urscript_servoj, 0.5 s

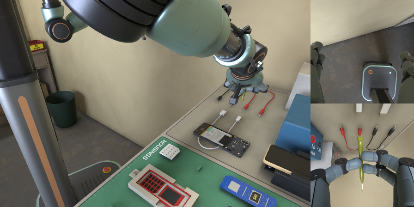R joints -30 64 105 77 -20 -115, 469 -406 114, 69 30 -66, -41 91 -1, 0, tips 0 -10 130, 12 6 131, -12 7 131. L joints -4 2 129 1 -103 91, 440 241 161, 37 0 -93, 0 -100 0, 126, tips 0 75 145, 12 -74 147, -12 -74 147. Torso joints 794. Base. Camera -73 -733 398, 47 72 -51, 84 -54 0
servoj([-0.5245, 1.1089, 1.8374, 1.3413, -0.3543, -2.0156]) # right
rq_move(255) # right
set_thumb([0.000, -0.010, 0.130]) # right
set_index([0.012, 0.006, 0.131]) # right
set_middle([-0.012, 0.007, 0.131]) # right
servoj([-0.0736, 0.0276, 2.2577, 0.0226, -1.8024, 1.5874]) # left
rq_move(0) # left
set_thumb([0.000, 0.075, 0.145]) # left
set_index([0.012, -0.074, 0.147]) # left
set_middle([-0.012, -0.074, 0.147]) # left
set_torso([0.794])
set_base([0.000, 0.000, 0.0000])

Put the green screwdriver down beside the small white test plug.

servoj([-0.0862, 0.8075, 1.6241, 0.8942, -1.1965, -2.3921]) # right
set_thumb([0.000, 0.006, 0.121]) # right
set_index([0.012, -0.012, 0.116]) # right
set_middle([-0.012, -0.013, 0.113]) # right
servoj([-0.0735, 0.0293, 2.2573, 0.0244, -1.8020, 1.5887]) # left
set_base([0.000, 0.000, 0.0003])
